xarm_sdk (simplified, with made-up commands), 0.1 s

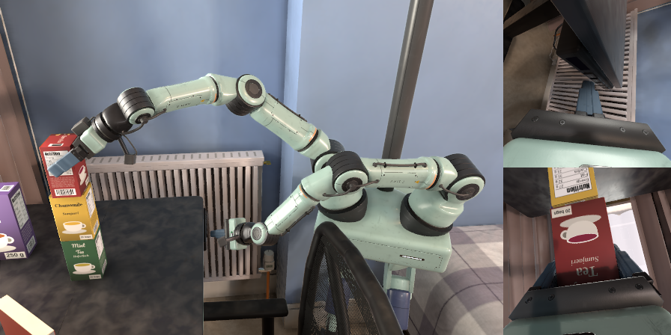R 359 -750 1129, 32 -76 -57, 92 39 -1, 82. L 45 -507 752, -34 -84 -42, -50 -22 84, 0. Camera 1016 -91 1530, -85 -26 -45, -29 96 1
right.set_servo_cartesian([359.1, -749.6, 1128.7, -179.5, 55.1, 113.5])
right.set_gripper_position(744)
left.set_servo_cartesian([45.1, -506.8, 752.0, 116.9, -20.4, -32.3])
left.set_gripper_position(0)

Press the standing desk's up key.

right.set_servo_cartesian([359.3, -749.7, 1128.6, -179.5, 55.0, 113.4])
right.set_gripper_position(717)
left.set_servo_cartesian([50.8, -518.6, 752.0, 116.9, -20.5, -32.2])
